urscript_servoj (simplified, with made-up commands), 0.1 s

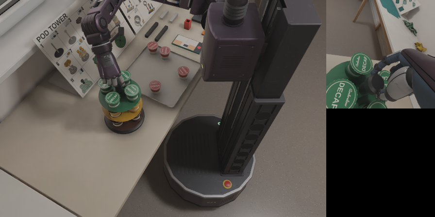R joints 99 19 -90 93 123 -64 -44, 416 88 226, -1 -1 -100, -38 92 0, 8, tips 0 26 104, 27 54 105, 6 38 59, -8 35 52, -18 34 47. Torso joints 594. Base. Camera 261 708 999, 0 -55 -83, -100 0 0
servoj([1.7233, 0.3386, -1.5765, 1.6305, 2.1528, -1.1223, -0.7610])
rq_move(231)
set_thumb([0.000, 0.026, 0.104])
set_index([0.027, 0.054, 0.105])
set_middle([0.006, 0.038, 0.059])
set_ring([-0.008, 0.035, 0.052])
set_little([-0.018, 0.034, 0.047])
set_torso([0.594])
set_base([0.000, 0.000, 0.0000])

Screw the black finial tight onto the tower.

servoj([1.7236, 0.3395, -1.5767, 1.6306, 2.1522, -1.1229, -0.7613])
rq_move(255)
set_thumb([0.014, 0.035, 0.102])
set_index([0.018, 0.041, 0.100])
set_ring([-0.009, 0.035, 0.051])
set_base([0.000, 0.000, -0.0003])
